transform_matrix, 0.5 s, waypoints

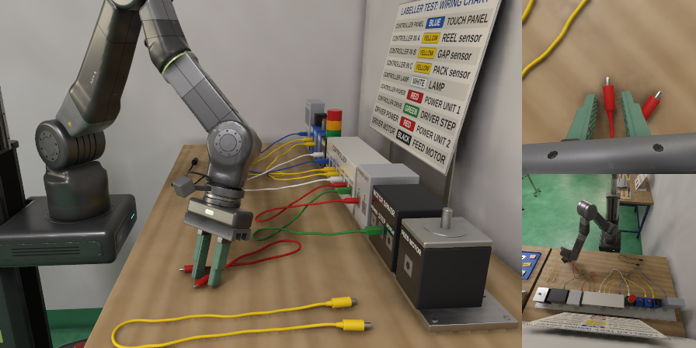R 402 -393 867, -23 -25 -94, -74 67 1, 28. Base. Camera 455 -1025 1242, 6 95 -30, 100 -7 -1
matrix: -0.628 -0.744 -0.230 0.402 -0.701 0.668 -0.249 -0.393 0.339 0.005 -0.941 0.867; gripper: 0.028
base: 0.000 0.000 0.000

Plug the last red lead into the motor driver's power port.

matrix: -0.628 -0.744 -0.228 0.402 -0.701 0.668 -0.249 -0.393 0.338 0.003 -0.941 0.865; gripper: 0.000
